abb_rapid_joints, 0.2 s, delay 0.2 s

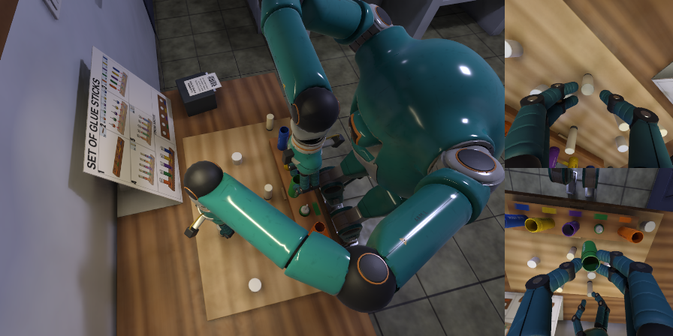R joints 147 27 -85 88 120 -85 -10, 386 124 200, 0 1 -100, -17 98 1, 18, tips 0 -17 145, 12 18 146, -12 17 146. L joints 119 56 -81 82 -80 89 2, 589 153 98, 1 0 -100, 64 -77 0, 31, tips 0 25 145, 12 -23 146, -12 -23 146. Torso joints 375. Base. Camera 545 392 780, -9 -48 -87, -98 22 -1
T_ROB_R: MoveAbsJ [147.0,26.9,-84.8,88.1,120.5,-84.7,-9.7], vmax, fine, tool0;
T_ROB_R: g_MoveTo 17.7;
T_ROB_R: Set_thumb [0.0,-17.1,144.8];
T_ROB_R: Set_index [11.5,18.4,146.2];
T_ROB_R: Set_middle [-11.5,17.0,146.2];
T_ROB_L: MoveAbsJ [118.9,56.3,-81.0,81.8,-80.2,88.8,1.6], vmax, fine, tool0;
T_ROB_L: g_MoveTo 30.8;
T_ROB_L: Set_thumb [0.0,24.6,145.1];
T_ROB_L: Set_index [11.5,-23.2,145.9];
T_ROB_L: Set_middle [-11.5,-23.4,146.3];
Set_torso [375.1];
Set_base [0.0,0.0,0.0];

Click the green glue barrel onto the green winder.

T_ROB_R: MoveAbsJ [144.8,21.2,-87.5,91.5,117.4,-77.5,-3.2], vmax, fine, tool0;
T_ROB_R: g_MoveTo 3.3;
T_ROB_R: Set_thumb [0.0,0.7,137.3];
T_ROB_R: Set_index [11.5,4.2,141.3];
T_ROB_R: Set_middle [-11.5,3.2,141.2];
T_ROB_L: MoveAbsJ [118.9,56.4,-81.0,82.0,-80.2,88.7,1.7], vmax, fine, tool0;
T_ROB_L: g_MoveTo 30.9;
T_ROB_L: Set_thumb [0.0,24.0,145.0];
T_ROB_L: Set_index [11.5,-23.0,145.8];
T_ROB_L: Set_middle [-11.5,-23.1,146.2];
